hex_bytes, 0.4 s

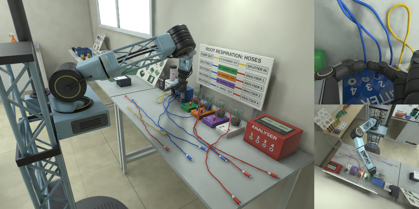R 148 618 1401, -15 94 30, -53 -33 78, 1, tips 0 -15 158, 30 114 166, 0 9 160, -30 115 165. Base. Camera 659, 0 43 90, 100 0 0

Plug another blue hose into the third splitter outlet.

7CF8417E07E67F081BFFF8008008008007EC8128008008008007DC81F800800800
